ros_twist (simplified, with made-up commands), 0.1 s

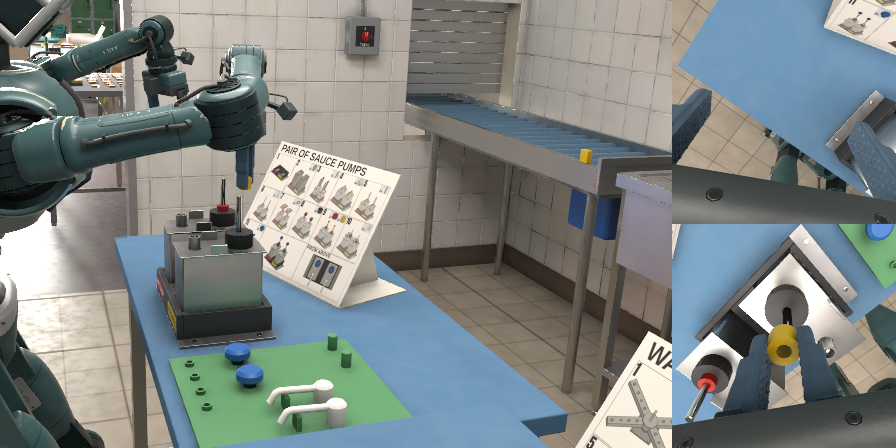R 432 -30 288, 0 0 -100, -51 -86 0, 21. L 367 413 317, 15 6 -99, 43 -90 1, 107. Base. Camera 97 -1418 623, 33 90 -28, 94 -34 4

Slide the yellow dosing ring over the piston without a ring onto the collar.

right_twist: {linear: {x: -0.020, y: 0.008, z: -0.048}, angular: {x: 0.00, y: 0.00, z: 0.00}}
right_gripper: {position: 0.013}
left_twist: {linear: {x: 0.000, y: 0.000, z: 0.000}, angular: {x: 0.00, y: 0.00, z: 0.00}}
left_gripper: {position: 0.107}
cmd_vel: {linear: {x: 0.000, y: 0.000}, angular: {z: 0.00}}
